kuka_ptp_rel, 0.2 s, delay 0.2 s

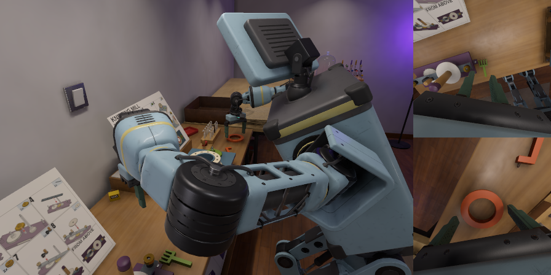R joints 82 86 -61 98 -94 81 -125, 427 -549 40, 2 0 -100, 68 73 1, 110. L joints 150 57 -110 107 -73 91 17, 484 310 211, -1 -1 -100, -49 -87 1, 34. Torso joints 362. Base. Camera 168 761 620, 29 -86 -41, -95 -30 -4

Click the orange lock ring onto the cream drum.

R: PTP_REL {A1 -0.67, A2 -0.34, A3 -0.37, A4 -0.37, A5 -0.33, A6 -1.00, A7 -0.03}
